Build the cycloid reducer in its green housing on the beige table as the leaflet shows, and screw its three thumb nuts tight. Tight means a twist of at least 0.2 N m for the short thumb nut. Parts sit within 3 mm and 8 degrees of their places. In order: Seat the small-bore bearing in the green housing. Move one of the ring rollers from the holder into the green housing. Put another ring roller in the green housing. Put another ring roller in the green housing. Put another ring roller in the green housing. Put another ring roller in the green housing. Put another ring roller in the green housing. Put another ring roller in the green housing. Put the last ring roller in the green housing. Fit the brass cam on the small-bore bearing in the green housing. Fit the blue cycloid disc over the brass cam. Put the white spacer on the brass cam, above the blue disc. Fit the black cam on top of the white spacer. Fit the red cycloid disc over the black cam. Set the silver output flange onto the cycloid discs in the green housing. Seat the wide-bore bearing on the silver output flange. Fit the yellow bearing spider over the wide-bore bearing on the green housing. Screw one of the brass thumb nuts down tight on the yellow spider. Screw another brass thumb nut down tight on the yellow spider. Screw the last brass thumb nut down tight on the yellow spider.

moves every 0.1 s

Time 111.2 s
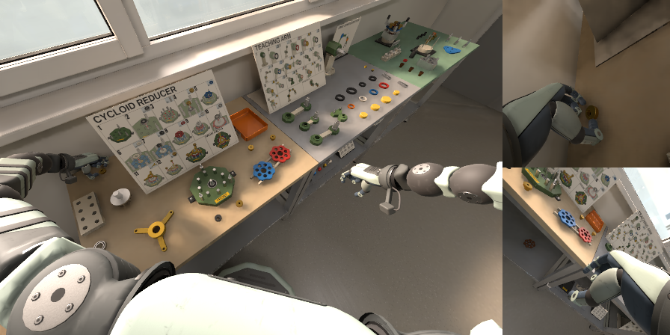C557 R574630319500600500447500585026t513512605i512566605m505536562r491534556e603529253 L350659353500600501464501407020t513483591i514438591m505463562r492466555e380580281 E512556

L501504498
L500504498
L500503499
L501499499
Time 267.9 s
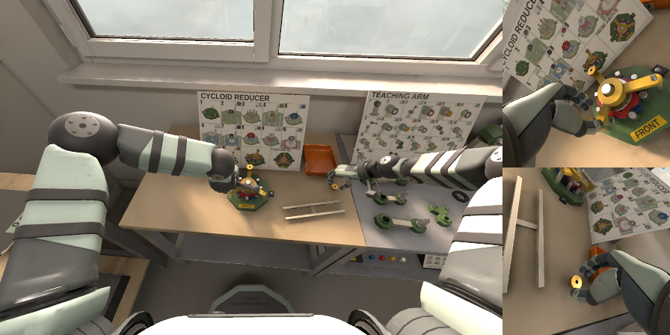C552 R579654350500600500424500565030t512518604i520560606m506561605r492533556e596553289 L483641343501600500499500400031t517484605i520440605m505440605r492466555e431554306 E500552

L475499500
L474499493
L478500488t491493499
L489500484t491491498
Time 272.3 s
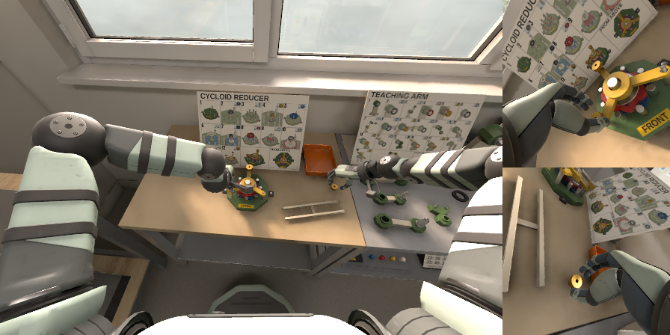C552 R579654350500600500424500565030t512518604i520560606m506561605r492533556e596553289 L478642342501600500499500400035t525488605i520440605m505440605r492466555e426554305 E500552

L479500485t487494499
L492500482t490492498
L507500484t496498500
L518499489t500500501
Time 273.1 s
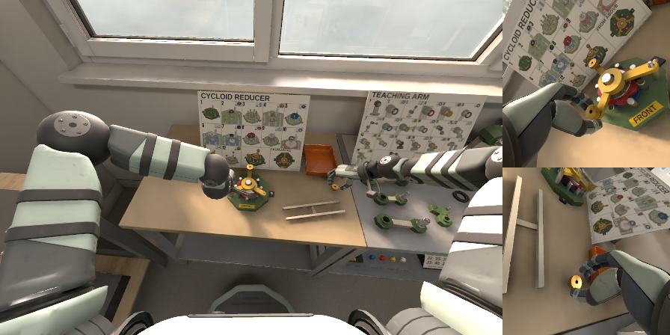C552 R579654350500600500424500565030t512518604i520560606m506561605r492533556e596553289 L480642339500600501500501400029t512481605i520440605m505440605r492466555e428553305 E500552

Li500501500
hold
hold
L499500500t500495500i500504500m500504500
Lt500493500i500505500m500505500
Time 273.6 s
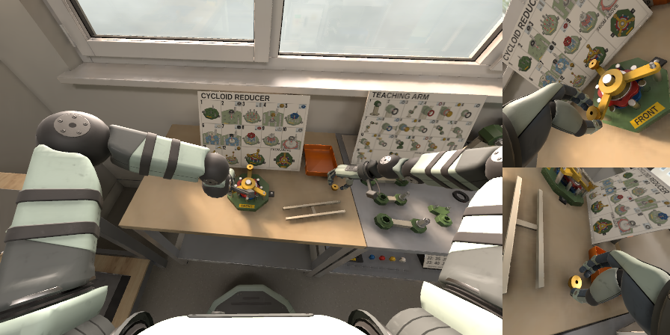C552 R579654350500600500424500565030t512518604i520560606m506561605r492533556e597553289 L480642339500600501499501400027t512480605i520441605m505440605r492466555e428553305 E500552

L499500500i500505500m500505500
Lt500499499i500505500m500505500
Li500505500m500505500
L499500500500502500500t501489497i500503499m500503499
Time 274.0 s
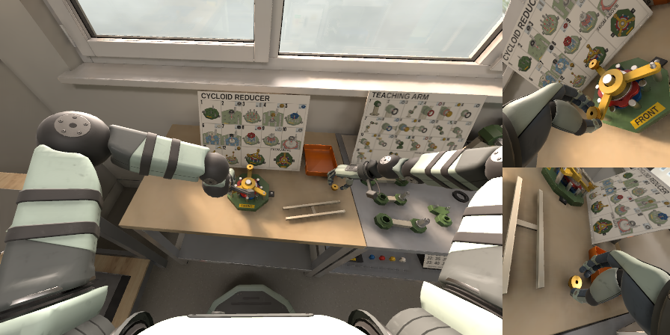C552 R579654350500600500424500565030t512518604i520560606m506561605r492533556e596553289 L480642340500600501499501400021t512480605i520446606m505446606r492466555e428553305 E500552

L499500499500512500500t502475493i499507497m500506496r500500498
L499500499500523499500t504465486i498512495m499511494
L498499500500529499500t504464484i498514494m499513493r500500497
L499499501500531499500i498515494m499513494
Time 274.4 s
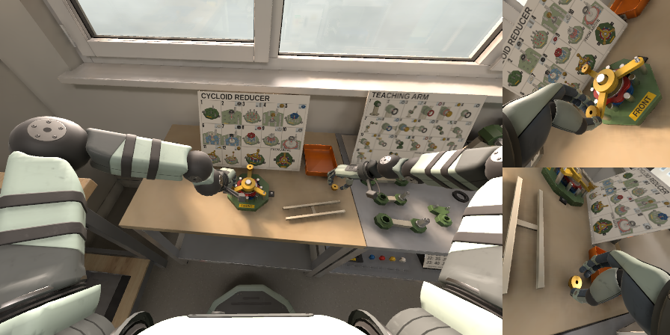C552 R579654350500600500424500565030t512518604i520560606m506561605r492533556e597553290 L480642339501600500472500404017t516476605i520445605m504448604r492466553e418554302 E500552

L499499502500531500500t499467485i497517494r500500498
L500499502501531500500t497468485m501511495r500500498e475509490
L500499502501531499500t495468485r500500498
L500499501500531499500
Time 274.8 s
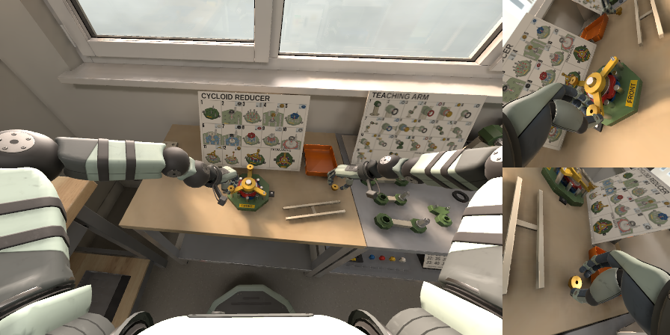C552 R580654350500600500424500565030t512518604i520560606m506561605r492533556e597553290 L480642340500600500434500425015t520475605i519445605m504450604r492466551e408557298 E500552

L501499501500531499500t493468485i498518493m500508496r500500498
L501499501500530500500
L501498500501523500500t491468485m500507497r500499498
L501498500501516500500
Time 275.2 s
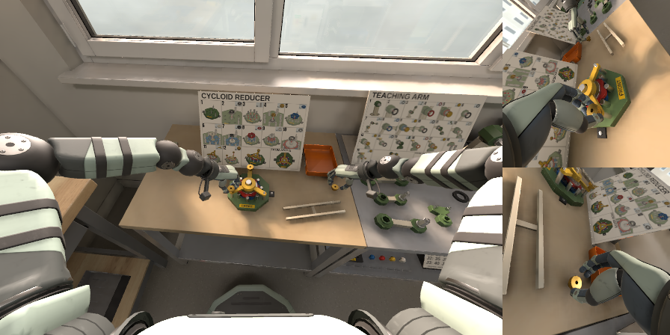C552 R580654350500600500424500565030t512518604i520560606m506561605r492533556e597553289 L480642340500600500411500455015t520475604i520444605m504451603r492466549e406558297 E500552

L501499500500512499500t490468485
L502499498499511499500t501472487i497522492r500499499
L500499496500511500500t510487495i498515495m500506498e504503503
L498499496500510501500t509494498i499511496m500507497e502503502
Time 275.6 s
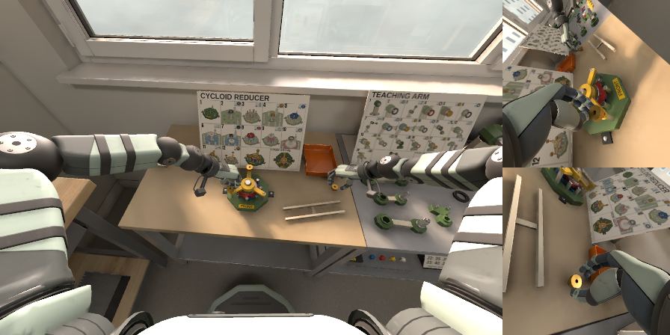C552 R579654349500600500424500565030t512518604i520560606m506561605r492533556e596553288 L480642341501600501404501471000t506455597i519450604m505451603r492464547e407558297 E500552

Lt508496499i499509497m500507497e502503502
L496500495499503500500t507500501i499507498m499506498
L496500495499501500500t506504503i499506499m499505499
Lt505507504i500505499m499503499
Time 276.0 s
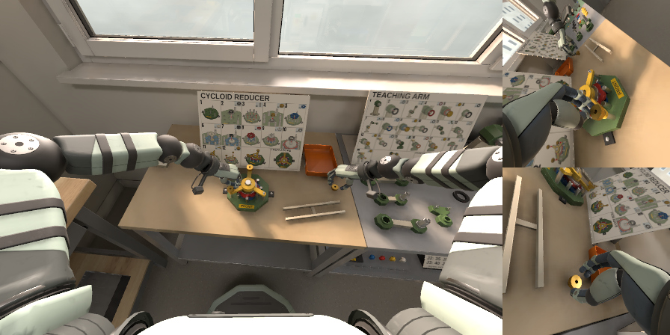C553 R579654349500600500424500565030t512518604i520560606m506561605r492533556e596553288 L480641341501600501403502476000t508455598i520449605m505450605r492464547e407558298 E500552

L497499495t505508504i500504499m500503499
L497494496t505511505i500503499m500502499r500500502
L498488498t504515505i500500499m500499499r500502505
L499486499t504517505i500499500m500497500r500502507
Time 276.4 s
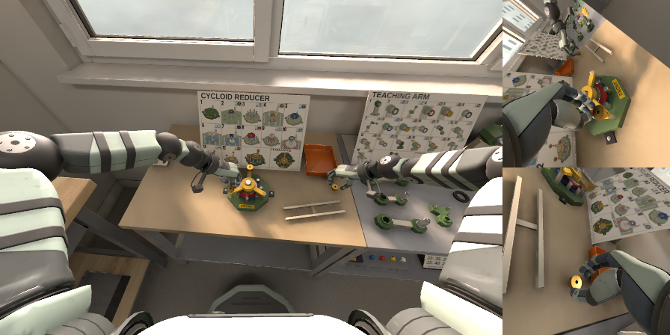C552 R579654349500600500424500565030t512518604i520560606m506561605r492533556e597553289 L480639341501600501403501476001t510463602i520449605m505450605r492465549e408557297 E500552

L501488500t503512503i500497500r500501505
L501494500r500500504
hold
hold
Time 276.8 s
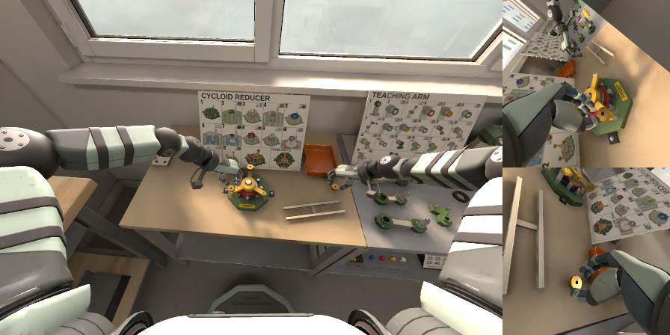C552 R580654350500600500424500565030t512518604i520560606m506561605r492533556e597553289 L481636342501600500403501476015t513474605i520446605m505447605r492466555e408555298 E500552

hold
L499499499500493500500t500501500i500499500m500499500
L499499498500485500500t500505500i500496500m500495500
L499499497500482500500t500507500i500494500m500493500
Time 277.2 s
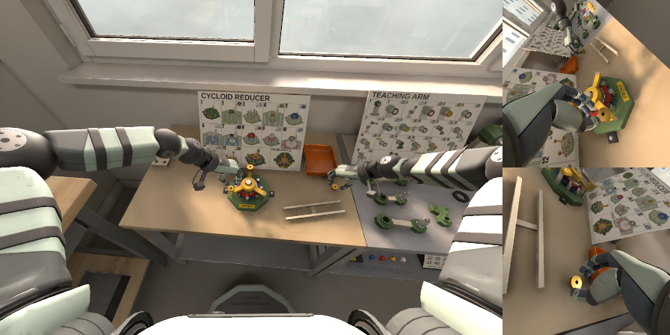C552 R580654350500600500424500565030t512518604i520560606m506561605r492533556e597553289 L481636342501600500406501466018t513476605i520445605m505445605r492466556e407555297 E500552

L499499497500482500500
L499500498500482500500
L500500498501482500500
L499500498501481500500
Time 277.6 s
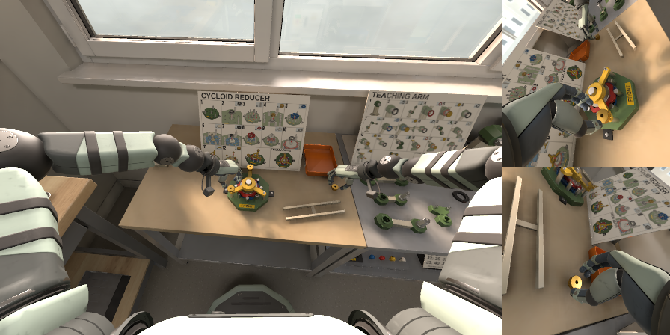C552 R580654350500600500424500565030t512518604i520560606m506561605r492533556e597553289 L481636341501600500418501443029t512481605i520440605m505440605r492466556e406554296 E500552

L499499498500482500500
L499499498500482500500
L500499498500482500500
L500500498500482500500e509500505
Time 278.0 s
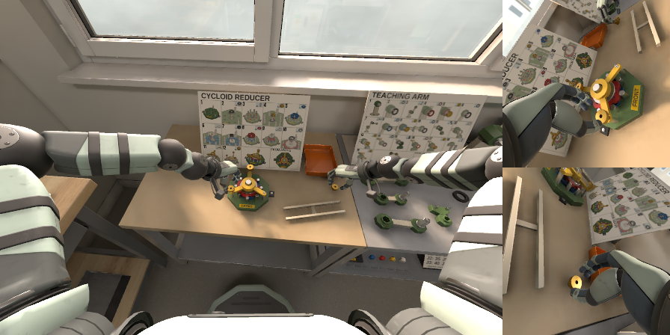C552 R580654350500600500424500565030t512518604i520560606m506561605r492533556e597553289 L481636341501600500437501423029t512481605i520440605m505440605r492466556e408553297 E500552

L499500498500482500500
L499500498500482500500
L499499498501482500500
L499500498500482500500
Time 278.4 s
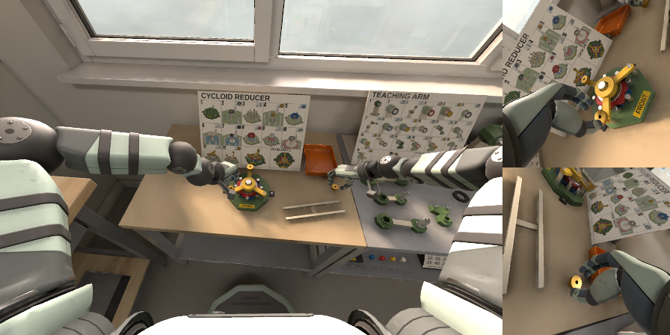C552 R580654350500600500424500565030t512518604i520560606m506561605r492533556e597553289 L481636340501600500459501409029t512481605i520440605m505440605r492466556e413551299 E500552

L499501498500482500500
L499504497500487500500
L499509496500493500500
L499512497500497500500
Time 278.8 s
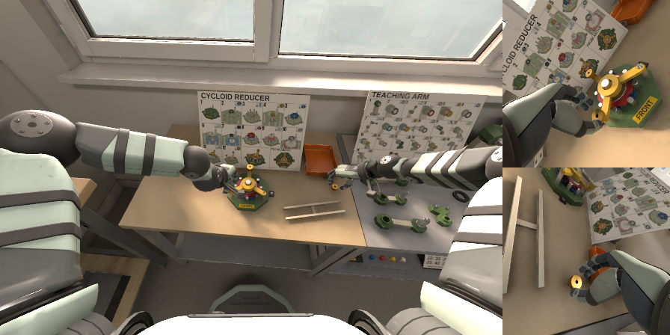C552 R579654350500600500424500565030t512518604i520560606m506561605r492533556e596553289 L480638339501600500477500403029t512481605i520440605m505440605r492466556e419551301 E500552

L499511498
L499507499
hold
hold
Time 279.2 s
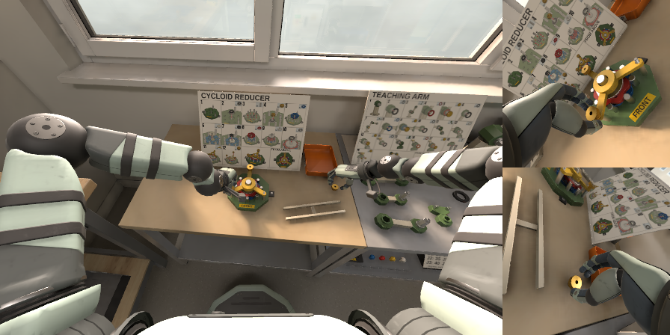C552 R580654350500600500424500565030t512518604i520560606m506561605r492533556e597553289 L480642339501600500477501403029t512481605i520440605m505440605r492466556e421553302 E500552

hold
L499499498t500495500i500503500m500503500
Lt500493500i500505500m500507500
L498500498i500505500m500505500
Lt500499500i500505500m500505500
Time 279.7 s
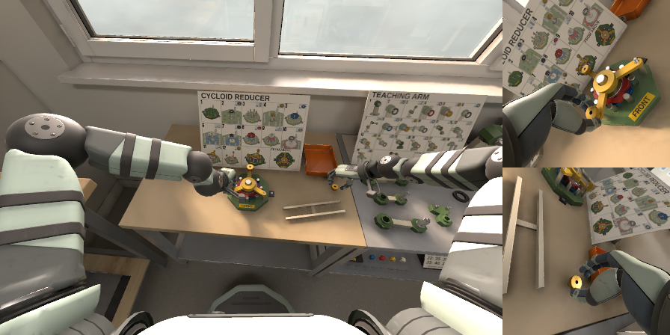C552 R580654350500600500424500565030t512518604i520560606m506561605r492533556e597553289 L480642339501600500477501403021t513478605i520444606m505444606r492466556e420553302 E500552

Lt500497499i500501499m500501499
L499500499500502500500t501486496i499506498m500507497r500500499
L499500498500512500500t503474490i498511496m500512495r500500497
L499500499500523500500t504467485i497515495m499515493e473509492
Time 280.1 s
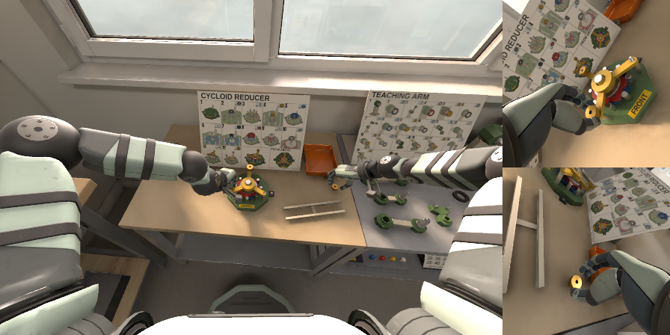C552 R579654350500600500424500565030t512518604i520560606m506561605r492533556e596553289 L480642339501600500467500406018t514475604i520445605m505445605r492466554e418553302 E500552

L499499499500529500500t503469486
L499499499500531500500i498516495r500500498
L499499500500531500500t499471487i499517494r500500498
L500499500500531500500m501512495r500500498
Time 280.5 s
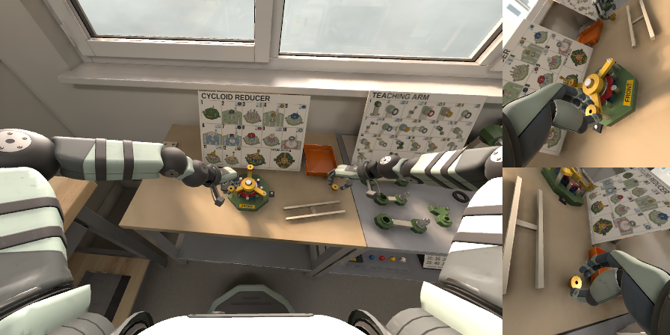C552 R580654350500600500424500565030t512518604i520560606m506561605r492533556e597553289 L480642339500600500430500429015t520473604i521444605m503447604r492466551e408556298 E500552

L500499500500530499500e492507497
L500499499500529499500t492472487i497517494r500500498
L501499499500523500500
L501499498500516500500t487473487m501509496r500500498
